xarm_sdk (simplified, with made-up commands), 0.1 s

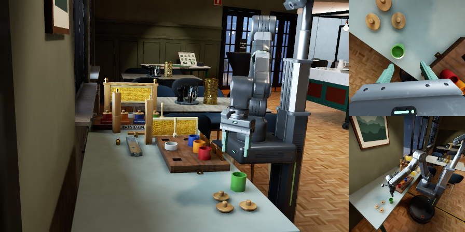R 345 473 130, 0 -1 -100, 69 -72 1, 72. Base. Camera 820 1559 503, -22 -95 -22, -98 21 4
arm.set_servo_cartesian([345.5, 473.0, 130.3, 179.6, 0.4, 43.8])
arm.set_gripper_position(553)
base.move(0.0, 0.0, 0.0)

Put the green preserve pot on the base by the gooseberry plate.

arm.set_servo_cartesian([342.3, 507.9, 107.8, 179.9, 0.2, 43.8])
base.move(-0.2, -0.2, 0.0)
